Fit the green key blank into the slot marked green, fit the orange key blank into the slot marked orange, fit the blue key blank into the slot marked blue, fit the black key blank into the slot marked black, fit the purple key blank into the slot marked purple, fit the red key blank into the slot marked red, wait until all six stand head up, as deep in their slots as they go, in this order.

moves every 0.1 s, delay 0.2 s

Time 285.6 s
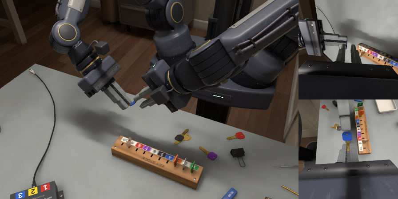C542 R484625383564571469456500410007e464540465 L492617379437571531564570469014e594541389

L491506505
L492505505500500500486
L495503503
L498501501
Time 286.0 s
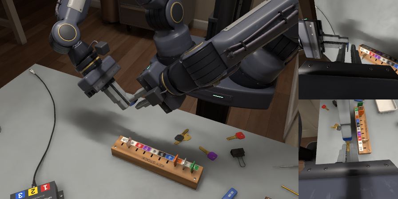C542 R484625383563571469456500410007e464540464 L489619380437571531564570469014e591542388

hold
hold
hold
hold
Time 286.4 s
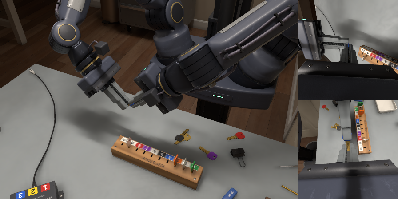C542 R484625383564571469456500410007e464540465 L487620381437571531564570469001e590542387

hold
R501499500500500500514
R501499500500500500513
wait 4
R500496504499498503500 L504500497498500498500
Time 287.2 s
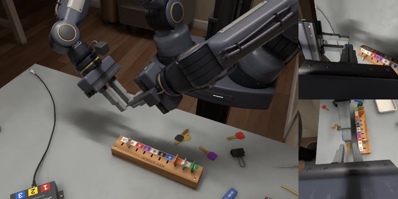C542 R484625383564571469456500410021e464540464 L487620381437571531564570469001e590542387

R498490509497494507500 L509502491496500493500
R503490513494487514500 L515503483494500487500
R515497514491478522500 L521504475491500481500
R524503513491472527500 L526505470489500478500
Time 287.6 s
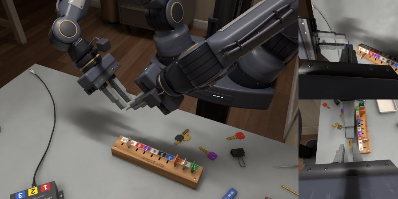C542 R484624384562572470458498409020e466539466 L488621380439573529566568467001e589541389

R526504513492469527500 L527505469489500477500
R526504513494467526500 L527505467489500476500
R525504514497467525500 L527505467488500476500
R525503514500466523500 L525509472489500478500
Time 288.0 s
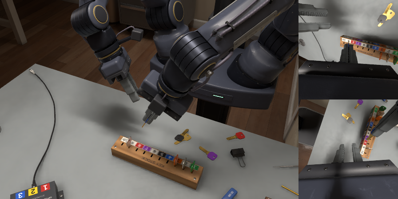C542 R490623389544587479495478402020e474533470 L497623368462591518581542460001e581539394

R526503514502465522500e511498487 L520516478492500483500
R523503512504468519500 L512521486495500489500
R518501509504475515500 L505520494
R512500507503484509500 L502515500499500499500
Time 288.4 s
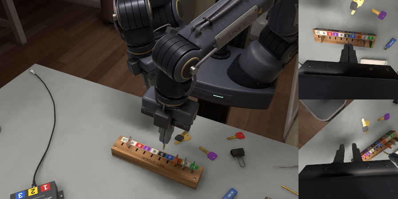C542 R503625396514599494557486419020e480531467 L509628354496600502590504456001e571542396

R506500504502493504500
R501500502501498501500
R500500501500500500500 L500499501
hold
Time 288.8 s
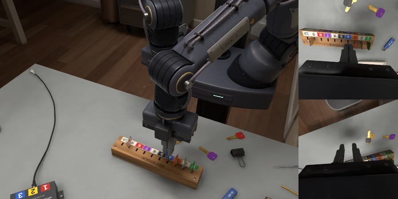C542 R508626398500600500577500437020e483531463 L510634353500600500590500456001e568545395

L500500501
L500502500
L500503500
L500504500
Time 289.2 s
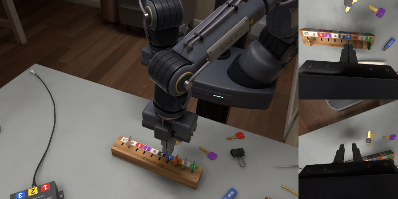C542 R508626398500600500577500437020e483531463 L510634353500600500590500456001e568545395

L500504501
L501504501
L501505501
L501505501
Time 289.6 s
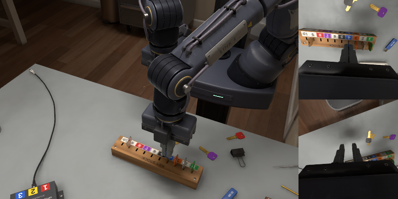C542 R508626398500600500577500437020e483531463 L510636352500600500590500456001e568545394

L501505501
L501505501
L501505500
L500504500
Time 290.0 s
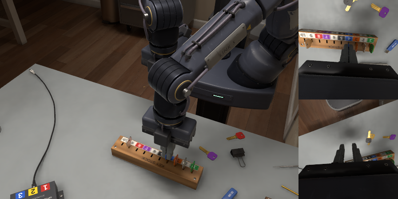C542 R508626398500600500577500437020e483531463 L510639352500600500590500456001e567546394

L500504501
L501504501
L501504501
hold
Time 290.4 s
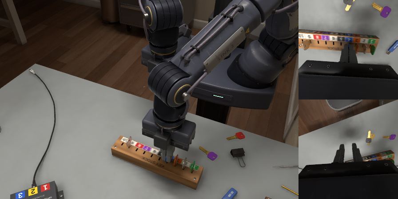C542 R508626398500600500577500437020e483531463 L510641352500600500590500456001e567547393

hold
L500500500
hold
hold
hold
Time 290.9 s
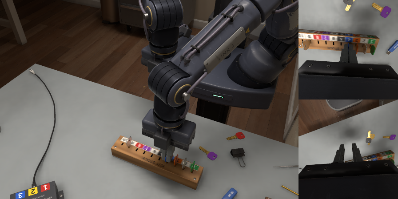C542 R508626398500600500577500437020e483531463 L510641352500600500590500456001e566547393

L501499501500500500500
hold
hold
hold
L500499501500500500514
L500499501500500500513
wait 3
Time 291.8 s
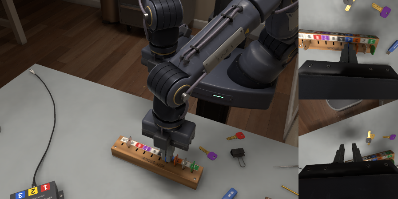C542 R508626398500600500577500437020e483531463 L510641352501600500590499456001e566547393

hold
L501498500
L501490500499500501500
R502500499 L503481501500500502500
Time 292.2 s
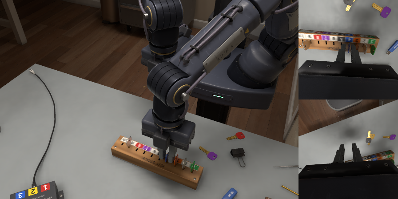C542 R508626398500600500577500437020e483531463 L509641352501600500590499456014e566547393

R509505494 L508472504503500507500
R517512487 L514469506506500513500
R527518480 L520475507509500518500
R532524475 L524481508511500521500
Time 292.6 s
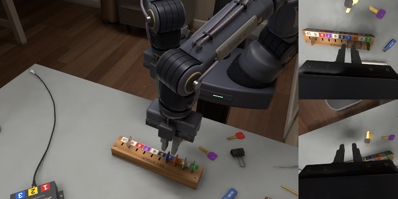C542 R510628396500600500577500437020e483531461 L511632353493600503589508456014e572543394

R529529476 L525485509511500523500
R524532482 L525484510511500524500
R514527490 L525484510511500523500
R506520496 L523484509511500521500
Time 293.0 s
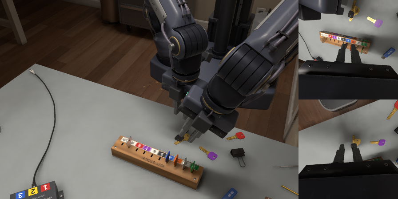C542 R522639386500600501577501437020e489537444 L522624356462591518581542460014e595537393

R502510499 L517487507508500517500
L512491505505501512500
L506495503503501506500
hold
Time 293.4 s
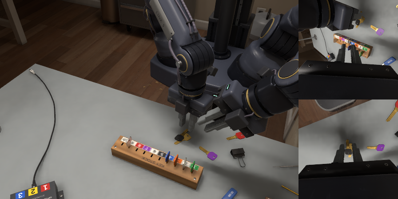C542 R525646384500600500577500437020e492541437 L530618359438573529566568467014e612537393

hold
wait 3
R499500502
R498500502
hold
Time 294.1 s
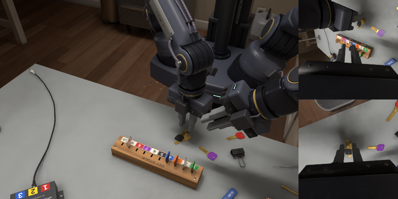C542 R525646384500600500577500437020e492541437 L531617360436571531563571468014e614538393

hold
R500500501
R500505501
R500511501
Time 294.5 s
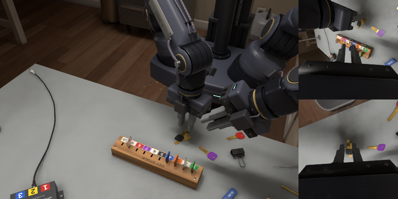C542 R524647384500600500577500437020e491541437 L531617360436571531563571468014e614538393

R500512501
R500510501
R500505501
hold
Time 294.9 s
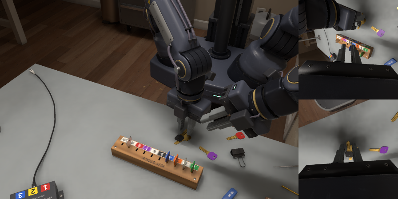C542 R524651384500600500577500437020e492542435 L531617360436571531563571468014e614538393

hold
R500499501500500500480
hold
R500500501
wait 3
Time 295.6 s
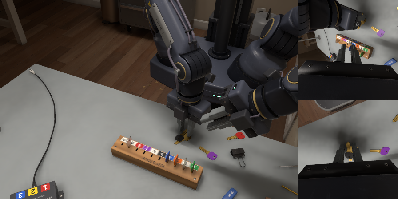C542 R524652384500600500577500437015e492543434 L531617360436571531563571468014e614538393

hold
hold
R500487501
R500474500499498499500
R500466496497488495500
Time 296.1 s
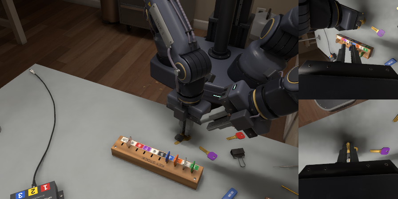C542 R524652384500600501577500437007e492543434 L531617360436571531563571468014e614538393

R499466492494476492500
R499473488491468489500e468503514
R499484487489465488500e466510508
R499489486487464489500e466513507
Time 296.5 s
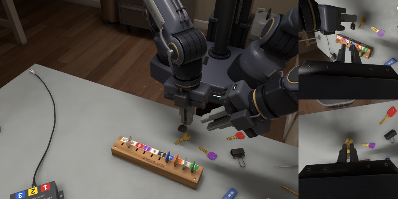C542 R524638381509599495590489458007e487539441 L531617360436571531563571468014e614538393

R500490487484465490500
R500490487482465491500
R499490487480465492500
R499490486478466492500
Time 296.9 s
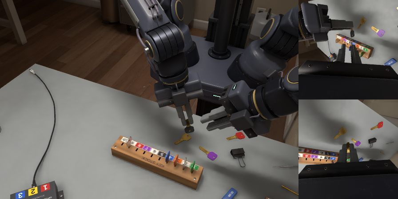C542 R524633375530594485595472513007e472544445 L531617360436571531563571468014e614538393

R499489487477468493500
R499489487475469494500
R499489487474471495500e468538502
R499491489476476496500
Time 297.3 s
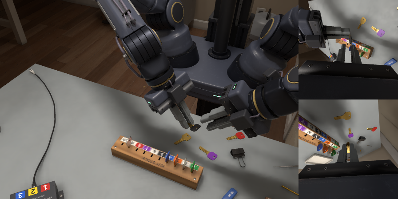C542 R524628368550583475571476566007e458554447 L531617360436571531563571468014e614538393

R499492492481482498500
R500495496489490499500
hold
hold
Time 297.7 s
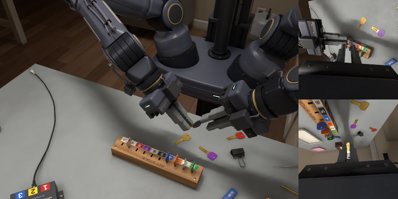C542 R523625364563571469545499589007e447568448 L531617360436571531563571468014e614538393

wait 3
R501500501
hold
hold
R501499501
hold
L500500502
L495504504
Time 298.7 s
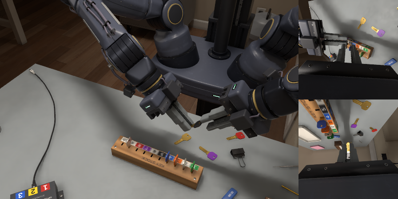C542 R523625364563571469544500590007e447569448 L531617360436571531563571468014e614538393

L491507506
L490507506
L491506506500500500486
L494504504
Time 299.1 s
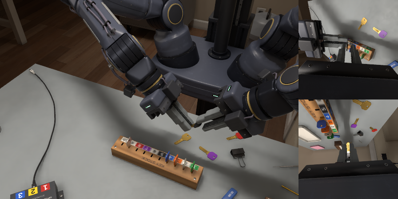C542 R523625364563571469544500590007e447569448 L529619361436571531563571468014e613538392

L498502502
L500500501
hold
hold
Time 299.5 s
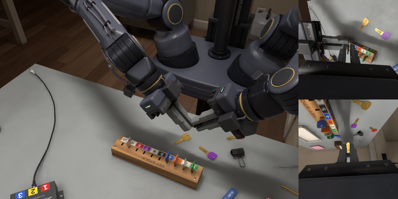C542 R523625364563571469544500590007e447569448 L526621362437571531563571468003e612539391

hold
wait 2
R500500501500500500514 L500500501500499499500
R499498502500501500507
R493492505502503499500
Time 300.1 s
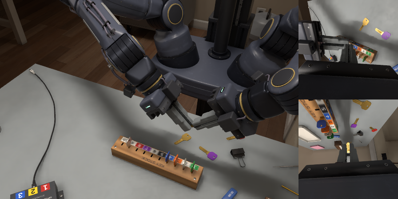C542 R523625364564571469544500590007e446569448 L526621362436571531563571468001e612539391

R486486508506507497500 L500500499500499498500
R480485510515517493500 L496504495496499492500
R479488511523526489500 L485504496492500486500
R480493510527530487500 L477505495489500479500
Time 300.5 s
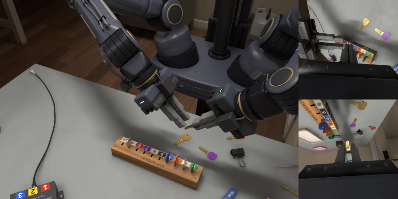C542 R520622365564571469548495588014e446568451 L526621362437571531564570469001e611539391

R481494509528531487500 L473506493488499474500
R482494509528531486500 L471505492487499472500
R482494510528530486500 L472506491486500473500
R482494510528530487500 L475511492487500475500
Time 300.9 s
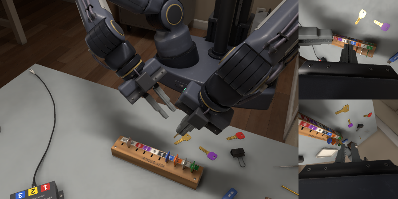C542 R512619369563571469574456551014e448559459 L517624359461590520581544461001e596538393

R483494509527530488500e506487511 L479517493489500479500
R487495508522525490500e504491509 L489521496493500487500
R491497506516518492500e504493505 L497522499
R497498503509509496500 L501514501
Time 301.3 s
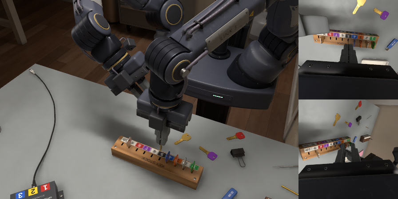C542 R503616373563571469572431491014e451552465 L506629356496600502590504456001e569543396

R500498501503503499500
hold
hold
hold
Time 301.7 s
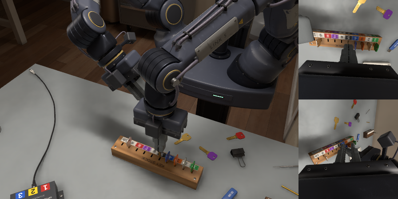C542 R501615375563571469563429468014e452550467 L505635355500600500590499457001e565546396

L501501500
L501502499
L501504499
L501504500
L501504501
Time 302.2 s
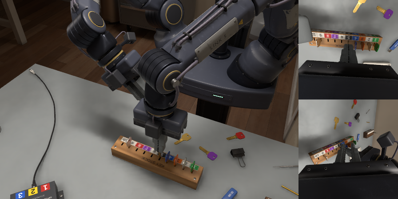C542 R501615375563571469563429468014e452550467 L505635355500600500590500456001e565546395

L501504501
L501505501
L501505501
L501505501
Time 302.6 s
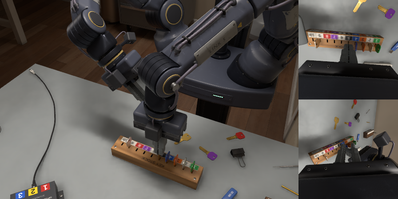C542 R501615375563571469563429468014e452550467 L505637355500600500590500456001e565547395

L501505501
L501505500
L501504500
L501504500
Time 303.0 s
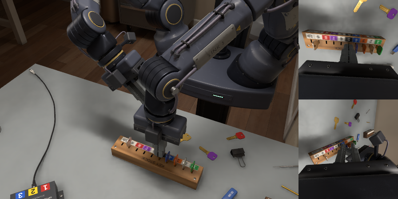C542 R501615375563571469563429468014e452550467 L505640355500600500590500456001e564547395

L501504501
hold
R501500500
hold
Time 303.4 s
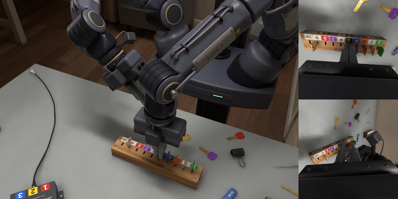C542 R501615375563571469563429469014e452550467 L505642355500600499590500456001e564548394

hold
L501499500
hold
hold
hold
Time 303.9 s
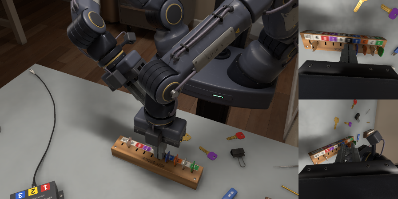C542 R501616375563571469563429468014e452550467 L505642355500600499590500456001e564548394

L501499501500500500515
L501499501500500500513
hold
hold
hold
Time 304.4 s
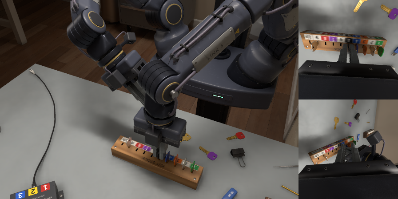C542 R501615375563571469563429468014e452550467 L505642355501600500590499456014e563548394

L501490500
L502478501500499500500
L513474506500487500500
L526479512500470500508
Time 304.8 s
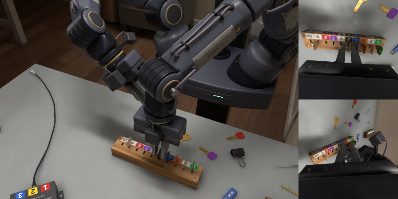C542 R501615375563571469563429468014e452550467 L505639355500600500590499457014e564548394

L536487516500459500500
L540496517500455500500
L542504518500452500500
L542511518500452500500
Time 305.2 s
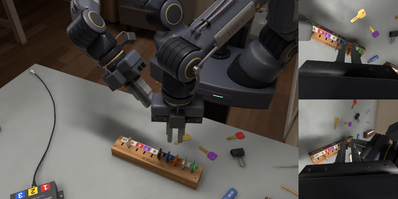C542 R501615375563571469563429469014e452550467 L516631360500600500600500502018e571539401

L536521515500459500500
L528530512500469500500
L516531507500482500500
L507527503500492500500
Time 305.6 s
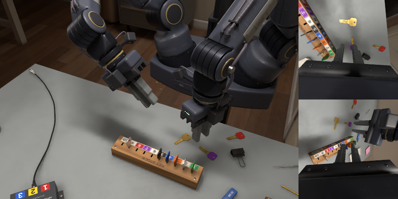C542 R501615375563571469563429469014e452550467 L531637366500600500581500558022e578532409

L503517502500497500500
L502506502
L501500501
hold
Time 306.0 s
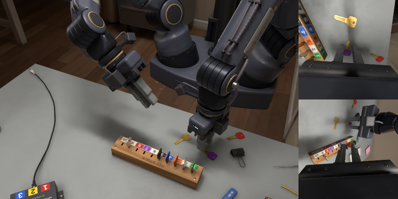C542 R501616375563571469563429468014e452550467 L536648368500600500570500572022e575534408

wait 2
L501500501
L501502500
L501505500
L500505500
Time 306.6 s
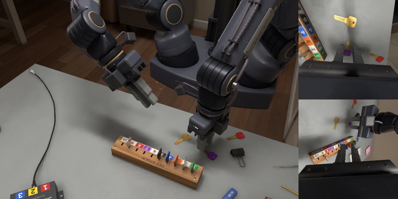C542 R501615375563571469563429468014e452550467 L536648368500600500570500572022e575534408

L501505500
L501505500500501500500
L501505501
L501505501
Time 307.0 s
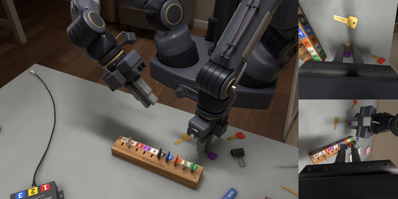C542 R501615375563571469563429468014e452550467 L536651368500600500570500572022e573535407

L501505501
L501505500
L501499500500500500478
hold
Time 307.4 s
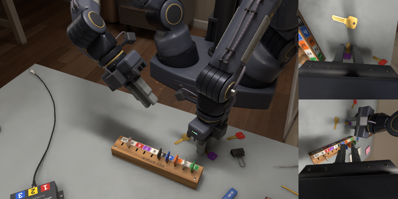C542 R501615375563571469563429468014e452550467 L536653368500600500571500571022e572536406

hold
hold
hold
hold
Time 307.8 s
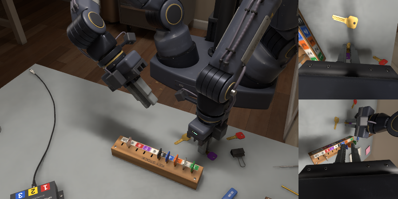C542 R501616375563571469563429468014e452550467 L536653368501600500571500571008e572536406

L500486501
L499473501500503501500
L495469501502517505500
L491471502503531508500
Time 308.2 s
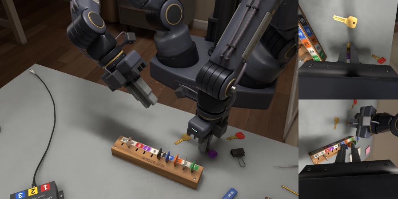C542 R501616375563571469563429468014e452550467 L536651368500600500571500571007e573535407

L488479502502539511500
L486488502500542513500
L486492502499542514500
L486492502497543515500
